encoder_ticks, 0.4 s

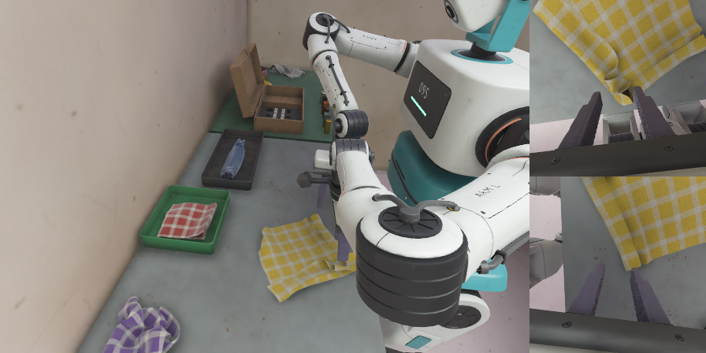R joints 103 9 -117 124 87 -66 25, 277 -38 72, 3 -7 -100, 100 -3 3, 40. L joints 91 42 -107 134 -93 74 93, 260 126 87, -14 -6 -99, 3 -100 6, 50. Torso joints 387. Base. Camera 408 623 624, 7 -81 -58, -99 -12 4
3219,2151,712,3459,3032,1295,2328,40,3085,2529,828,3577,990,2887,3103,50,387,0,0,2048

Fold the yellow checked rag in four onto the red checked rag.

3210,2152,731,3437,3062,1289,2420,44,3088,2488,849,3432,1004,2904,3057,50,387,0,0,2048
